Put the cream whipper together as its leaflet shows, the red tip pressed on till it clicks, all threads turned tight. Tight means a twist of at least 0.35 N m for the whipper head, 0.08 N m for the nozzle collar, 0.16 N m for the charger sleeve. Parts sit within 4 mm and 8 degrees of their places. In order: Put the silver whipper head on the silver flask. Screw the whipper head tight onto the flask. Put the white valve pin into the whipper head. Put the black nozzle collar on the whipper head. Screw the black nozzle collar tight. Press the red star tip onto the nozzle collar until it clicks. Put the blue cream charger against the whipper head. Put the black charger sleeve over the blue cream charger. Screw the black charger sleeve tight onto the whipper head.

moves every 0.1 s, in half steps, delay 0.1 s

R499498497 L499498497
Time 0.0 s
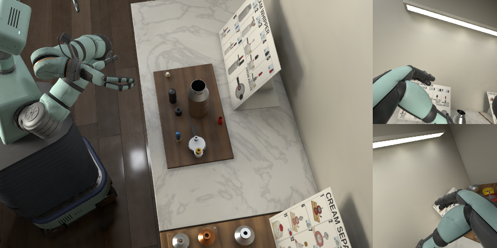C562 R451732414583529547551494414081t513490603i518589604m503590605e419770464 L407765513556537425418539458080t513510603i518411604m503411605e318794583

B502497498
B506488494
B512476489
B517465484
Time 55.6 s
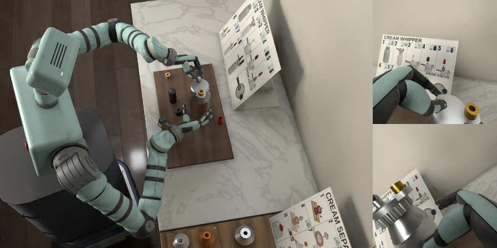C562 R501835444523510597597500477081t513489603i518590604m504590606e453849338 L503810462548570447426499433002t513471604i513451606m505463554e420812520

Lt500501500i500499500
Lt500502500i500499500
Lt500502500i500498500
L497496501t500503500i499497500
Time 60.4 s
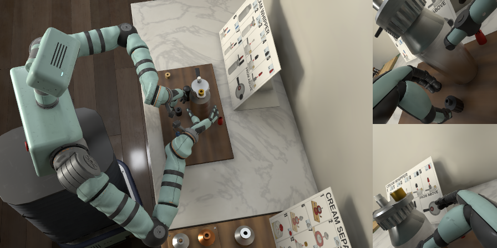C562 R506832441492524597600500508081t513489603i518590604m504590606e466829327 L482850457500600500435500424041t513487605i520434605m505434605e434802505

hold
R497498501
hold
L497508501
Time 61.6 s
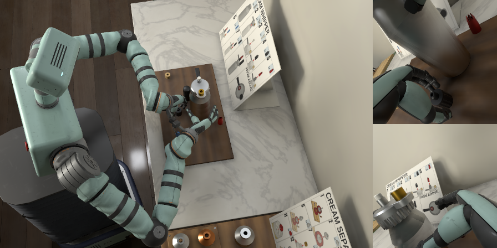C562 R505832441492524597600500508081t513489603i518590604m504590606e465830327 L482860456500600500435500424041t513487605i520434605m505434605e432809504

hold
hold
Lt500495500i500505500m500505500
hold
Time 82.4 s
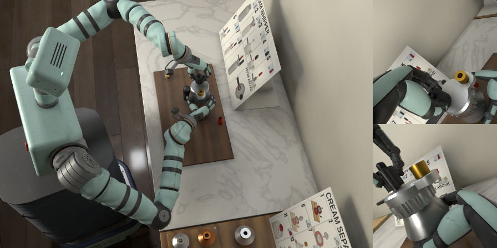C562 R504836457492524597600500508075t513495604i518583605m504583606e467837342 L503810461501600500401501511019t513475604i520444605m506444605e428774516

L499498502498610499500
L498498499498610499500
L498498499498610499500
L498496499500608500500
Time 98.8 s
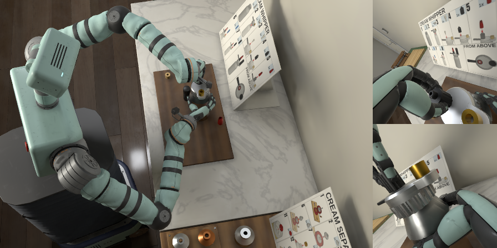C562 R504836457492524597600500508074t513497604i518583605m504583606e467837342 L503811461501600501460502408018t513476604i520445606m505446605e437758484

L497498501497616501500t502480493i498513496m500509496
L497498501498616499500
L497500501498616499500
L497500501497616501500
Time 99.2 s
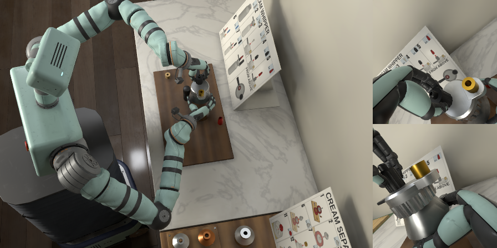C562 R504836457492524597600500508074t512497604i518583605m504583606e467837342 L503811461501600500404501471018t513476604i520445606m506446605e431769509

L497500501497616501500
L498498499497614501500
L498498499499614502500
L498498499499616502500
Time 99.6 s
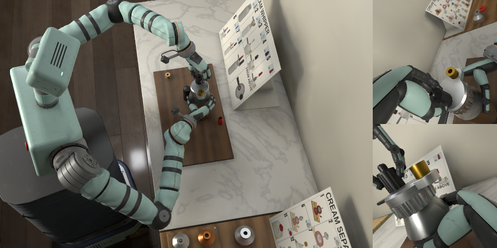C562 R504836457492524597600500508074t512497604i518582605m504583606e467837342 L503811462500600499416501554018t512476604i520445606m506446605e427783519

L497498498498618499500
L497498498498614499500
L497498498498578499500
L495498497500532500500t494480493m500505498
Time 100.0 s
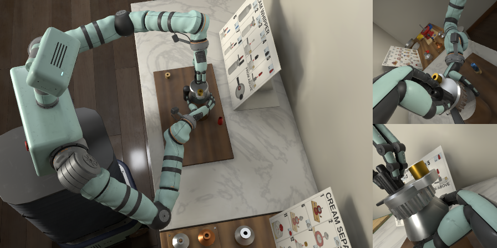C562 R504836457492524597600500508074t512496604i518582605m504582605e467837342 L504811462499600497483503599017t520477604i520444606m505449604e434787507

hold
Lt490480493m500503498
Rt502536499i499476500m500489500 Lt492483495i499512496m501502499
Rt501515501i499490501m500495500 Lt496493499i499505499m501501500
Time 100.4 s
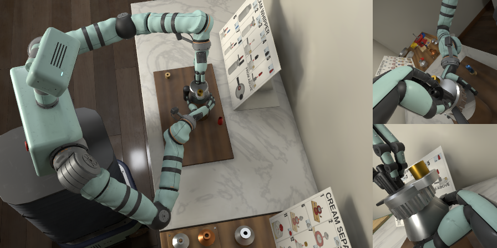C562 R504836457492524597600499508074t512496604i518582605m504582605e467838342 L504811462499600497490503599016t520476604i520444606m504449604e436787503

Rt500499500i500501500m500501500 Lt501501500i499500500m501500500
Rt500499500 Lt501501500i499499500m500499500
Rt500499500i500502500m500502500 Lt500501500i500498500m500498500
Rt500499500i500502500m500503500 Lt499502500i500497500m500497500
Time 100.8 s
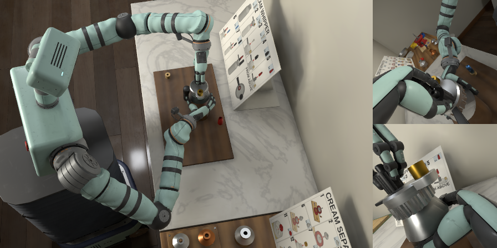C562 R504836457492524597600500508079t512492603i518583605m504584605e467838342 L504811461499600497490503599020t522479604i520443606m504449604e436786503

Rt500498500i500504500m500505500 L497496501t499504499i500495499m500494500
Rt500497499i500505499m500505500 L497482501t495511499i500491499m501486500
Rt500498500i499503499 L496466499t494509500m501487501
R497492491 L494452501t494505501i500496500m501492501
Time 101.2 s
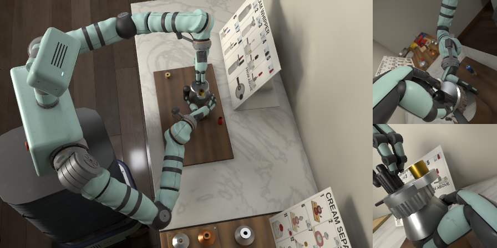C562 R504836457492524597600500508081t512490603i519589604m504589606e467837342 L504809461499600498490502599035t519485604i520436605m505439604e437785502

R498490477 L494448501
R499488461t501500500i500502499m499500500e501478462 L496462499t497499500
R501484448i500503499 L496484499
R502482446i500503499
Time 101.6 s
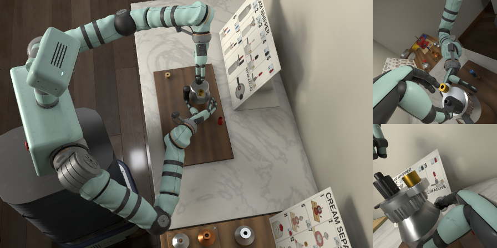C562 R504834451492524597600500508081t512489603i517586605m504589605e467835337 L503800461499600498490502599041t514488605i520434605m505434605e437780501

R502484453
R500490471
hold
hold
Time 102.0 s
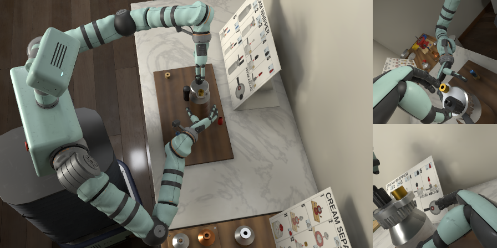C562 R505832442492524597600500508081t513489603i518589604m503589605e466830328 L504800461499600498490502599041t513487604i520434605m505434605e437779500

hold
R497496501
hold
Rm500497500
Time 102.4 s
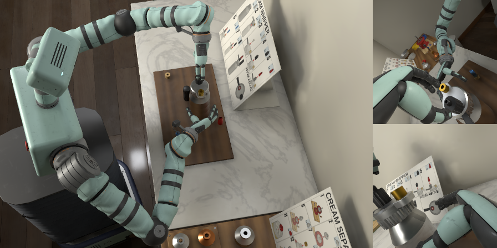C562 R505832442492524597600500508081t513489603i518589604m503589605e465830327 L504801461499600498490502600041t513487604i520434605m505434605e437779500

Ri498500500m500482497
Ri497500500m501459484
Ri496500500m502454465
Rm502468462
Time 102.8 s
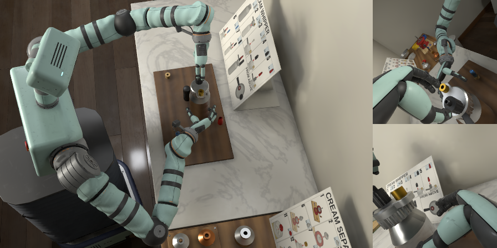C562 R505832442492524597600500508072t513489603i515589604m504559597e465830327 L504801461499600498490502599041t513487604i520434605m505434605e437779500

hold
hold
Rm500499496
Rt500506501i500498500 L494496501t500502500i500498500m500498500
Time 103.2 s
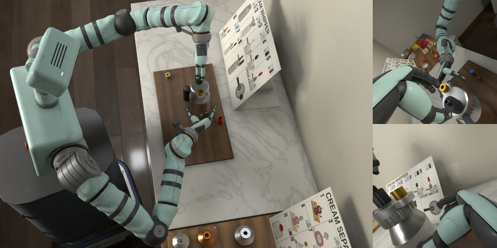C562 R505832442492524597600500508061t513489603i513589604m505537564e465830327 L504801461499600498490502599041t513487604i520434605m505434605e437779500

R499496494497500501500t500512502i500493502 L491484503500488500500t500507500i500493500m500493500
R500496488496500499500t499516501i499488501 L484468506501470503500t500513500i500487500m500487500
R504498483492502497500t499514500i499485501 L469466511498452506500t500517500i500484500m500484500
R507504478489502498500t500511500i500488500 L453474517496440509500t500517499i500487500m500483500
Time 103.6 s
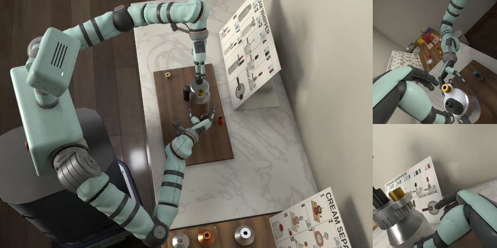C562 R506832440492526596600500508043t513502605i513579606m505537563e466829326 L502796462498600498475501597059t513496605i520424606m505425605e435779505

R511508479486502500500t500507500i500489500 L446490520492432512500
R516512479481504500500t500505500 L448504521491430513500i500494499
R520518477479504499500t500512499i500494500m500500499 L454514523488430514500
R521522478477506499500t500499500i500499500e517464497 L459518523484430513500
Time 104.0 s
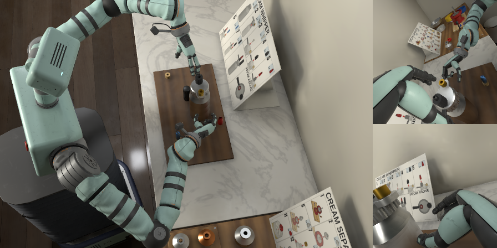C562 R509835435495537593600500506028t513511605i513567605m505537563e467822323 L491796466492599491430501572080t513510603i520413605m505411605e423778522

R524526482477508499500t500503500i500497500e517470504 L462524521482430512500
R524528485478510500500t501509499i501487498m500500499 L465528520478432512500
R523528486481512500500t500501500i500499500m500500501 L468534520473434509500
R523528491484512499500t500499500i500501500m500500501 L474538519470434506500
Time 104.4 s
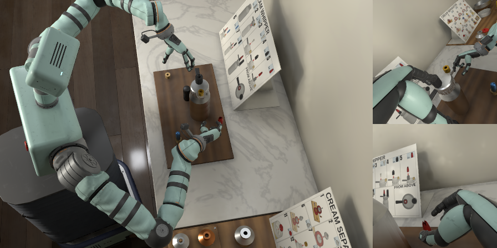C562 R515842431500552586600500499016t513519604i513559605m505537562e470817323 L483802470494596471404502527080t513510603i520413605m505411605e410778534

R520528494487510501500 L477540516466436504500
R519528496492510502500t500499500 L480544516461438501500
R517524499493510500500 L486548515458442494500
R514522504496508499500 L491550511457444489500
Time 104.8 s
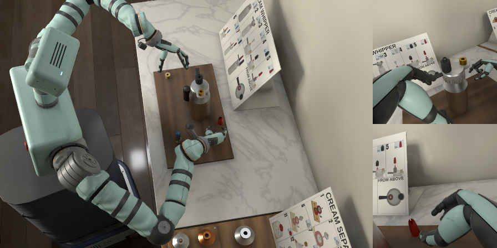C562 R520849430507559581600500492021t513516604i513563605m505537563e471819326 L480811473513584448402501478080t513510603i520413605m505411605e398781541

R509518508498506499500 L496554507454448482500
R507516512498504499500 L501556503452452475500
R506510513 L508556498450456470500
R501506513500502500500 L516558494450460463500
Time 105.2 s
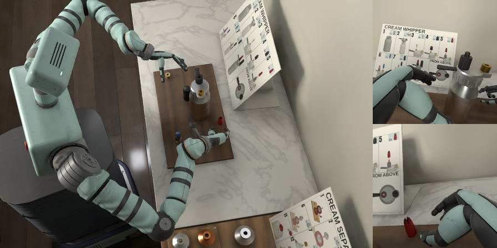C562 R523854432510560579599500488021t513516604i513563605m505537563e471823329 L480823474546558433417500444080t513510603i520412605m505411605e390799543

R499502509 L526554486452466459500e462712415
Re507496507 L534548481457472460500e459714373
L536536478469478468500e471664366
L534522474481486478500e492602385
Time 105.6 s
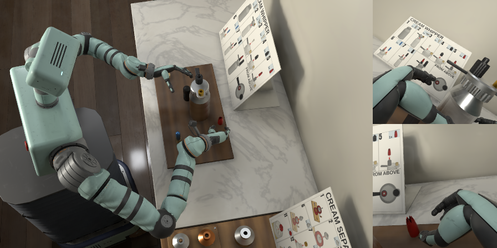C562 R523855434510560579599500487021t513516604i513563605m505537563e472824332 L487833471572519433432499427080t513510603i520413605m505411605e383839527

L522510481489492488500e500552426
L507502493496496495500e502520468
hold
L499498502
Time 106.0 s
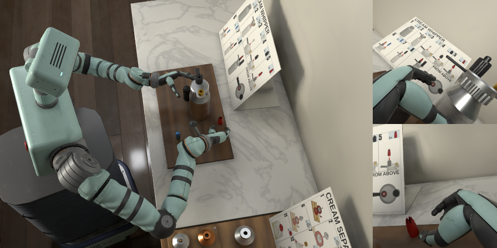C562 R523855433510560579599500487021t513516604i513563605m505537563e472823332 L491834468576509435435500424080t513510603i520413605m505411605e381853511

L500498500
hold
R499500504 L503498495
R500508519 L515498484
